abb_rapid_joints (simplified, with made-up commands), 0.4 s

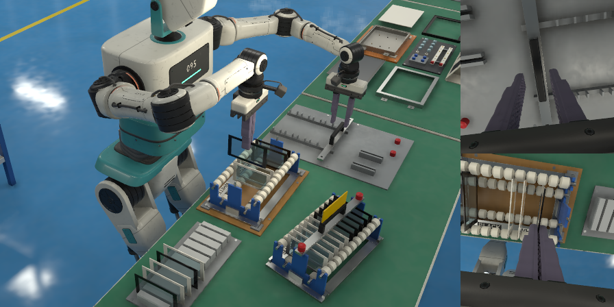R joints 110 22 -92 109 -70 90 -93, 362 -40 217, 0 -1 -100, 0 -100 1, 1. L joints 81 64 -82 87 86 -90 -67, 487 414 89, 0 0 -100, -100 0 0, 37. Torso joints 351. Base. Camera 937 -1163 1116, -39 70 -60, 86 51 3
T_ROB_R: MoveAbsJ [110.4,21.6,-91.9,108.7,-70.0,89.7,-93.3], v10, fine, tool0;
T_ROB_R: g_MoveTo 1.0;
T_ROB_L: MoveAbsJ [81.0,64.0,-81.6,86.9,85.9,-90.0,-67.3], v10, fine, tool0;
T_ROB_L: g_MoveTo 37.2;
Set_torso [351.1];
Set_base [0.0,0.0,0.0];

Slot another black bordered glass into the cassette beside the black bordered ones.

T_ROB_R: MoveAbsJ [109.2,4.3,-92.4,95.3,-71.0,87.4,-90.0], v300, fine, tool0;
T_ROB_R: g_MoveTo 0.0;
T_ROB_L: MoveAbsJ [80.9,64.0,-81.7,86.9,85.9,-89.9,-67.4], v10, fine, tool0;
Set_torso [352.0];
Set_base [-0.1,0.0,0.0];
